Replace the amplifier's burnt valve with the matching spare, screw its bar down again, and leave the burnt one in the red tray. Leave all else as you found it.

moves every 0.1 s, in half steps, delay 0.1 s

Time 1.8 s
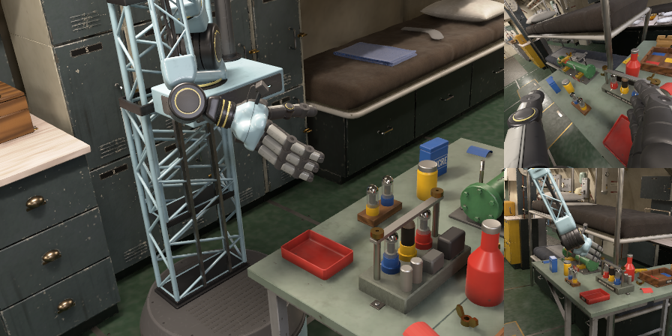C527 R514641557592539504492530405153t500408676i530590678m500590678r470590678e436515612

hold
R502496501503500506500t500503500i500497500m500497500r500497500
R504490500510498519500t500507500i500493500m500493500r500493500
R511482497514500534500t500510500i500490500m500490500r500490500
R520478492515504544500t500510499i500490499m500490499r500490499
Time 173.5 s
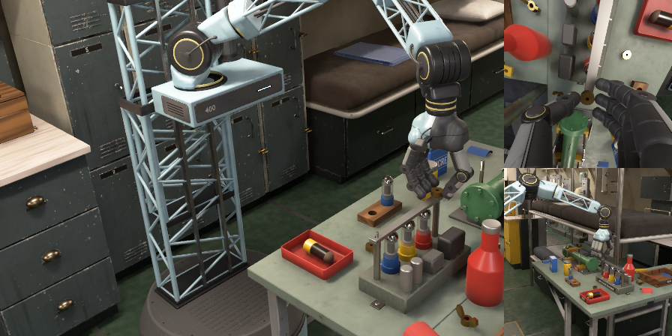C527 R580669539500600500415500552026t500474676i530521677m500523678r470521677e547560642

R501498503498406499500t500497500i500502500r500503500
R501500503500404500500i500501500
R498498499500404500500i500501501r500502501
R498498499500404500500i500502501r500502501
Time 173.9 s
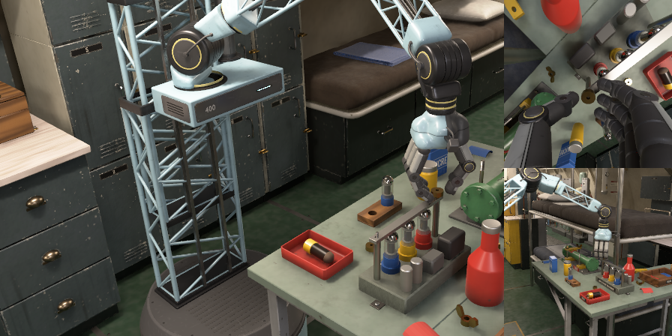C527 R580668539500600500400500496032t500471676i530524677m500527678r470524677e543555639

R500498500498404499500r500502501e475478482
R500498500498404499500
R498500499500406500500i500501500r500501500
R498498499500406500500
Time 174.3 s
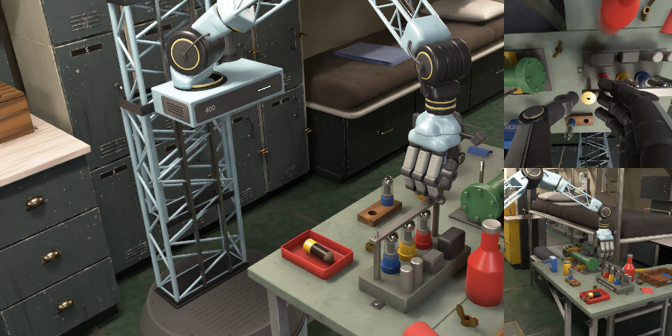C527 R580668539500600500431500427033t500471676i530526678m500527678r470526678e536549634

R498500499500404500500
R500498500498404499500
R500500500500404500500e477486479
R498498499500404500500
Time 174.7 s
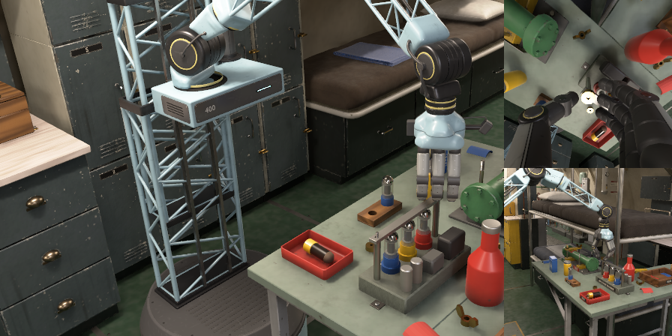C527 R580668539500600500492500400033t500471676i530526678m500527678r470526678e530545629

R500500500500402500500
R498500499500400500500
R500500500500400500500
R503500499498400499500
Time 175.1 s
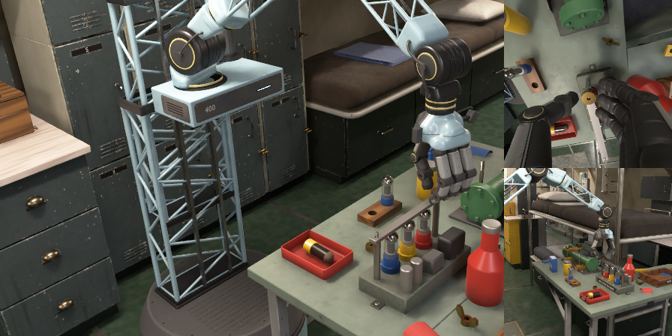C527 R580668539500600500559500419033t500471676i530526678m500527678r470526678e524543623

R502498501498400499500
R500500500500400500500e475494478
R500500500500402500500
R502502501500402500500
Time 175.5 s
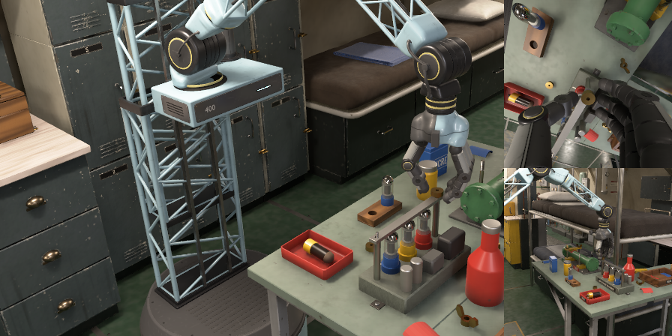C527 R580668539500600500597500477033t500471676i530526678m500527678r470526678e519541618

R500500500500400500500
R501498498500400500500
R501498498500400500500
R500500500500402500500
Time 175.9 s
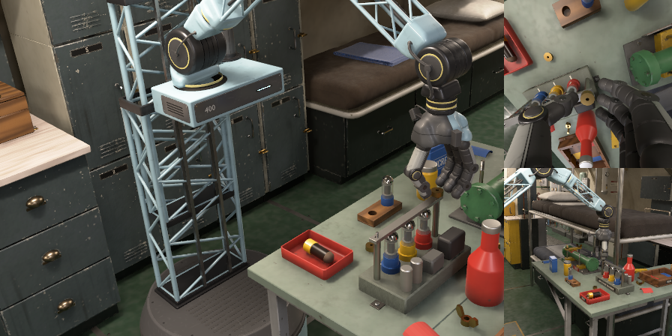C527 R581668539500600500589500546033t500471676i530526678m500527678r470526678e513541612

R498504499500402500500
R500506500500410500500
R500504500500444500500
R499500502500478500500
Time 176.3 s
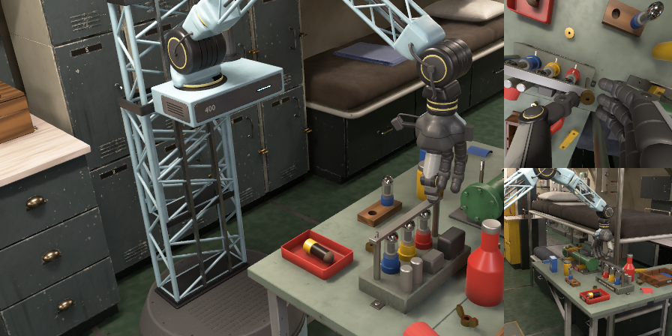C527 R581669539500600500542500591033t500471676i530526678m500527678r470526678e508541607

hold
R500500500t500501500
Rt500503500i500498500m500498500r500498500
R500500500500504500500t500506500i500495500m500495500r500495500
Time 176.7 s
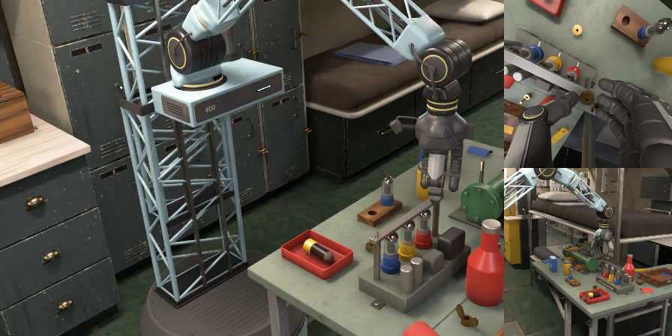C527 R581669539499600500539500592032t500472676i530526678m500527678r470526678e508541607

R498500504500506500500i500495500m500495500
R498500504500506500500t500502500i500499500m500499500r500499500
R499500502501514498500t500504498i500500499m500500499r500500499
R502500501501546498500t500507497i500499499m500498499r500499499e517498518
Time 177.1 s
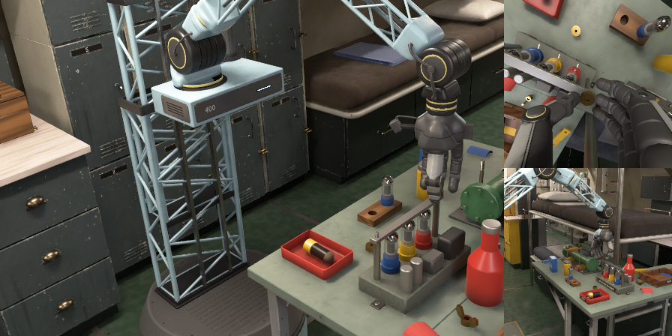C527 R580669539499600500542500591026t500474676i530522678m500523678r470522678e508541607

R501500503500580500500t500508497i500497499r500498499
R503500504500598500500
R501500503500600500500m500497499r500498500
R501500503500600500500t500507498
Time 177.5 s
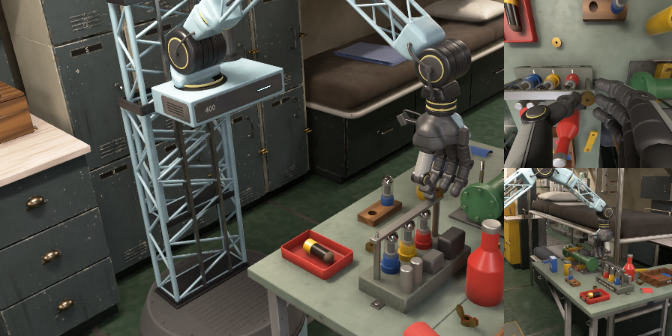C527 R580669539500600500588500548022t500477675i530520677m500522677r470521677e513541613

R503500504500602500500i500499500
R504498502500602500500m500497499r500499500
R502498501500602500500i500499500
R502500501500602500500r500499500
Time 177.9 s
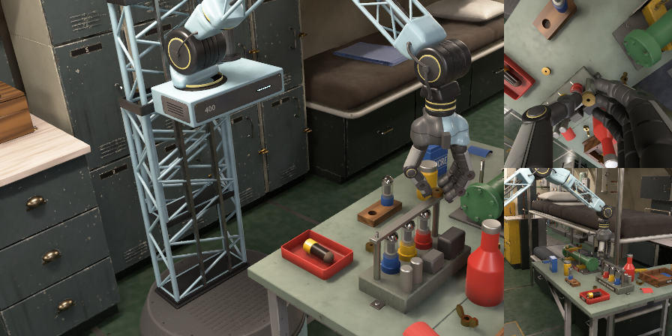C527 R580669539500600500598500478021t500478675i530519677m500522677r470519677e519541618

R502500501501602498500m500496499e533510531
R500500500501602498500
R500498500502600501500i500499500
R500498500502600501500
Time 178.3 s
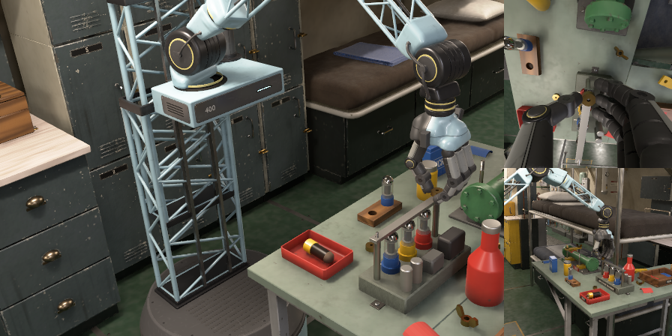C527 R580669539500600500559500419021t500478675i530519677m500523678r470519677e525544624

R500500500500600500500m500495499
R498500499500600500500r500499500
R496500498500600500500m500494499e532516528
R498500499502600501500
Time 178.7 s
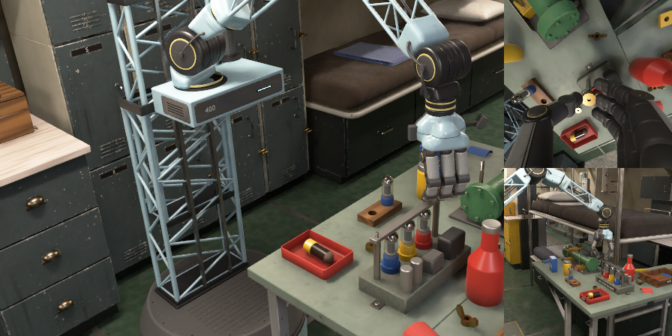C527 R580669539500600500492500400021t500479675i530518677m500523678r470518677e531546629

R498498499500598500500
R498500499500596500500t500506498m500495498
R498500499502596501500m500495499
R498500499502596501500m500496499e531526523
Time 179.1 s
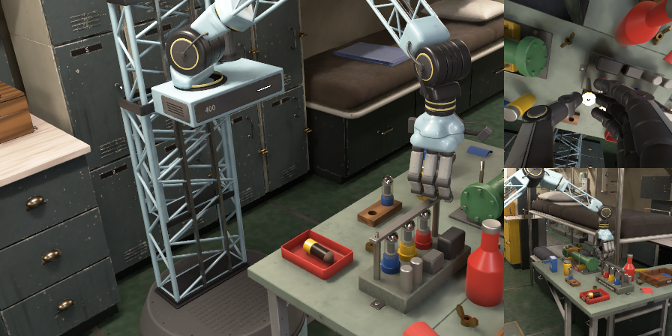C527 R580669539500600500430500428021t500478675i530518677m500523678r470518677e537550634

R498500499500596500500
R497500501500596500500
R496502500502596501500
R497502501502596501500
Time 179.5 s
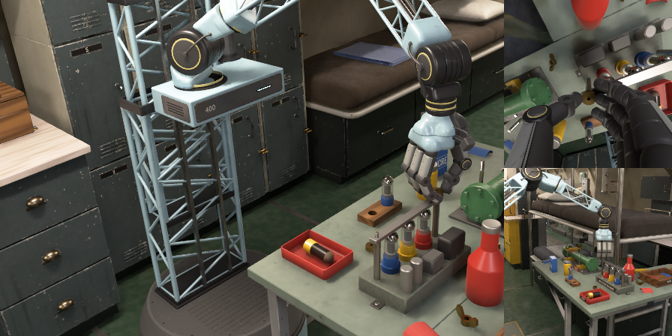C527 R580669539500600500401500488021t500478675i530518677m500522678r470518677e542555639

R497500501500574500500t500506498
R497500501500536500500
hold
hold
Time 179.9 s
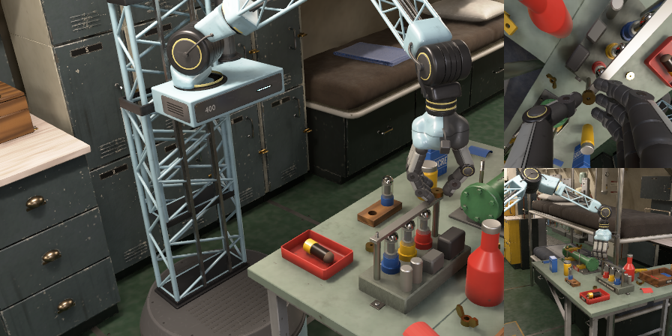C527 R580669539500600500402500522022t500478675i530518677m500523678r470518677e544557640

R496500500500506500500e504506505
R496500500500536500500e513516509
R496500500502568501500
R497502501502588501500
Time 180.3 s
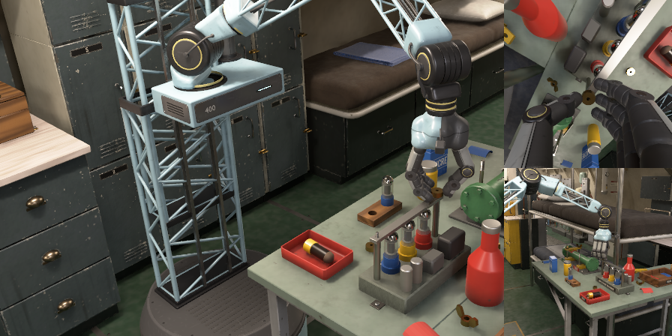C527 R580669539500600500410500544022t500478675i530518677m500522678r470518677e547560642

R497502501502592501500
R497500501500592500500
R496500503500570500500e518522514
R496500503500534500500
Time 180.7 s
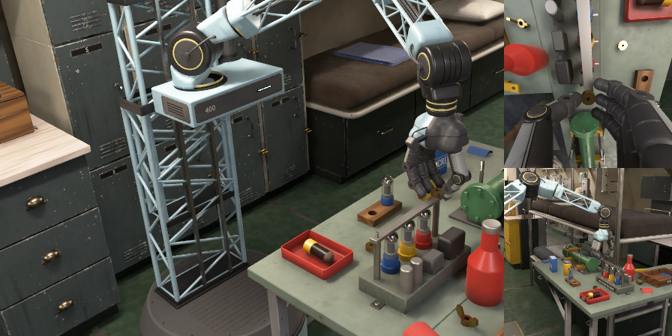C527 R580669538500600500452500588022t500478675i530518677m500522678r470518677e550564645

hold
R496502500502500501500
Rt500507498
hold
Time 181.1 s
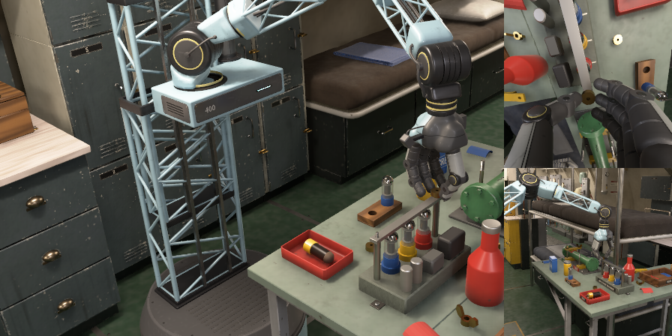C527 R580669538500600500455500590022t500478675i530518677m500523678r470518677e551565645

hold
R496500503500498500500t500503499m500498500
R496500503500494500500t500500499m500501500
R495498502500472500500t500499500i500501500r500501500e489484492
R496498500500438500500m500501500e475466482
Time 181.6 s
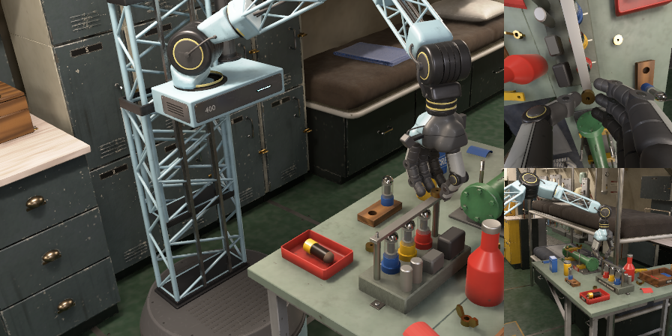C527 R580669539500600500449500586024t500476676i530518677m500523678r470518677e550564645

R498496499500414500500t500500499i500502500m500502500r500502500e466454475
R499496502500406500500t500499500i500503500m500502500r500503500
R500498500500406500500t500497500i500504500m500503500r500504500
R500500500498406499500t500497500
